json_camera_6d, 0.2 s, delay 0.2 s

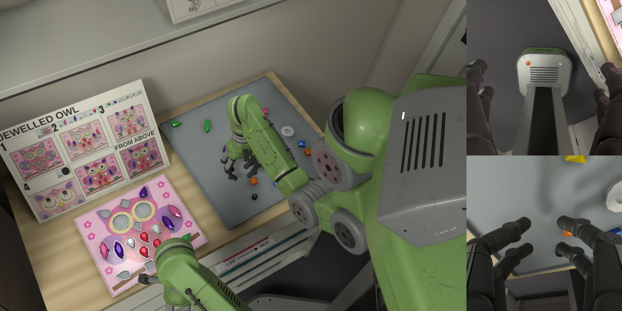R 23 48 1360, -2 67 74, 97 -17 18, 29, tips 18 -23 147, 18 23 147, -18 23 147, -18 -23 147. L -122 344 1068, -5 54 84, 11 -83 54, 126, tips 18 74 147, 18 -74 147, -18 -74 147, -18 74 147. Base. Camera 1224, 5 -54 -84
{"right": {"position": [0.023, 0.048, 1.360], "rotation": [-0.253, -0.723, 0.643, 0.967, -0.174, 0.185], "gripper": 0.029, "thumb": [0.018, -0.023, 0.147], "index": [0.018, 0.023, 0.147], "middle": [-0.018, 0.023, 0.147], "ring": [-0.018, -0.023, 0.147]}, "left": {"position": [-0.122, 0.344, 1.068], "rotation": [-0.993, -0.116, 0.019, 0.108, -0.833, 0.543], "gripper": 0.126, "thumb": [0.018, 0.074, 0.147], "index": [0.018, -0.074, 0.147], "middle": [-0.018, -0.074, 0.147], "ring": [-0.018, 0.074, 0.147]}, "base": [0.000, 0.000, 0.000]}

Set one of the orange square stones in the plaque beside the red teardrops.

{"right": {"position": [0.071, 0.075, 1.360], "rotation": [-0.349, -0.677, 0.647, 0.937, -0.264, 0.228], "gripper": 0.029, "thumb": [0.018, -0.023, 0.147], "index": [0.018, 0.022, 0.147], "middle": [-0.018, 0.022, 0.146], "ring": [-0.018, -0.022, 0.146]}, "left": {"position": [-0.122, 0.344, 1.067], "rotation": [-0.993, -0.117, 0.017, 0.108, -0.833, 0.542], "gripper": 0.126, "thumb": [0.018, 0.074, 0.147], "index": [0.018, -0.074, 0.147], "middle": [-0.018, -0.074, 0.147], "ring": [-0.018, 0.074, 0.147]}, "base": [0.000, 0.000, 0.000]}
